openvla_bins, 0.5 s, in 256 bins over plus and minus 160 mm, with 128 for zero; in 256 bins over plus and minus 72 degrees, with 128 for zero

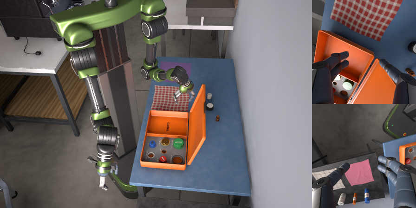R -204 333 1176, 5 71 70, 30 -68 67, 66, tips 0 -42 145, 12 41 147, -12 40 146. L 173 -24 1689, -10 68 73, 97 -8 21, 71, tips 0 45 145, 12 -43 147, -12 -43 147. Base. Camera 1334, -5 -71 -70

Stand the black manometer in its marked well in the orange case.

128 128 128 128 128 128 133 128 128 128 128 128 128 128 128 128 203 99 166 122 129 124 144 128 128 128 128 128 128 128 128 128 128 128 128
